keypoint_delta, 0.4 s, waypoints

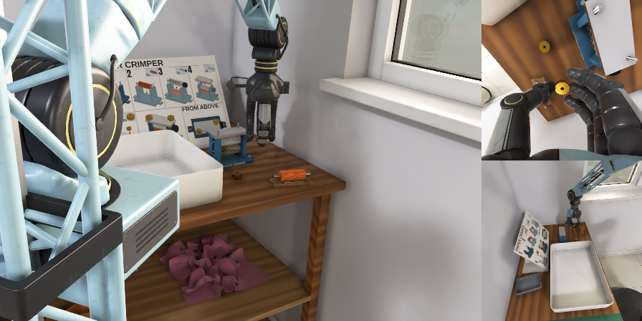R 75 412 1257, 0 100 -1, -4 1 100, 23, tips 0 -23 175, 30 18 177, 0 23 178, -30 17 177. Camera 522, 2 36 93, 100 -4 0

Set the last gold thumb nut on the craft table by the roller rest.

R504551493486500518515500482t500505498i500500500m500493498r500500500
